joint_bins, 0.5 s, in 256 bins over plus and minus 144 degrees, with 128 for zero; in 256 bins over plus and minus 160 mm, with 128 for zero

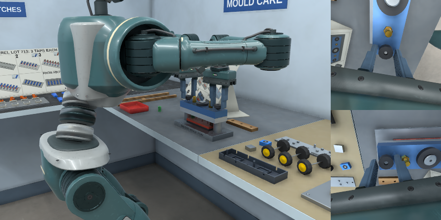R joints 91 33 -90 110 -89 91 65, 406 -91 904, 0 0 -100, -22 98 0, 35. L joints 92 32 -92 110 -88 90 -17, 402 87 905, -1 1 -100, -100 9 1, 35. Torso joints 332. Base. Camera -300 -906 1178, 49 83 -27, 86 -52 -2

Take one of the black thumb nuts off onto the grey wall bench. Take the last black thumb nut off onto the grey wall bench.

128 128 129 128 128 128 178 82 128 128 128 128 128 128 78 81 127 128 128 128
